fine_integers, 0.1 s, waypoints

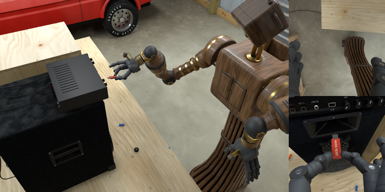R 666 -371 1379, 85 -15 -50, -16 -99 3, 11, tips 0 -15 144, 23 78 145, 0 13 145, -23 79 145. L 436 370 1354, 0 0 -100, 0 -100 0, 126, tips 0 76 145, 23 -74 147, 0 -74 147, -23 -74 147. Camera 1037 694 2270, -33 -65 -68, -89 46 -1
66620,-37146,137898,26331,-1871,15103,1100,0,-1544,14372,2303,7823,14463,0,1326,14536,-2303,7908,14499,43566,36991,135407,-31408,0,-7,12610,0,7575,14485,2303,-7409,14652,0,-7410,14652,-2303,-7410,14652

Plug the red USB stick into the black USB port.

69561,-37752,141171,26318,-1978,15348,47,0,1101,12913,2303,7813,14471,0,-2566,11981,-2303,7979,14456,43529,36999,135424,-31408,0,2,12610,0,7576,14485,2303,-7410,14652,0,-7410,14652,-2303,-7410,14652
